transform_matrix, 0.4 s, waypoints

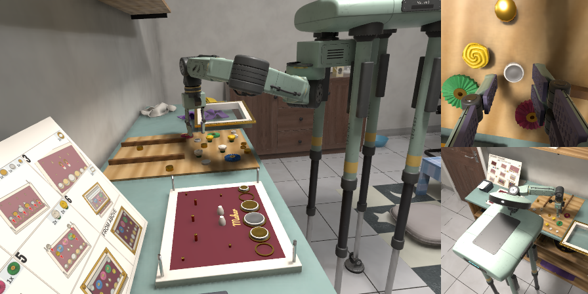R 630 -86 57, 0 0 -100, 98 20 0, 40. Base. Camera 618 1007 383, -7 -93 -35, -99 9 -5
matrix: -0.199 0.980 0.001 0.630 0.980 0.199 0.000 -0.086 0.000 0.001 -1.000 0.057; gripper: 0.040
base: 0.000 0.000 0.000

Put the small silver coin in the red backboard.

matrix: -0.191 0.982 0.000 0.630 0.982 0.191 0.001 -0.085 0.001 0.000 -1.000 0.030
